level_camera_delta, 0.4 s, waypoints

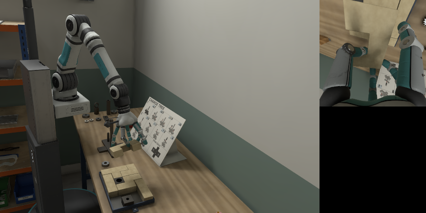R -99 588 1044, 27 94 -21, 37 10 93, 48, tips 0 -31 146, 89 -29 145, 19 26 146, -19 26 146, -89 -29 145. Base. Camera 797, 2 35 93, 100 -7 0

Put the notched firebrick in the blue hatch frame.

R523594382519500528485t500522489i500500500m486485490r513486492l500500500 B500500500
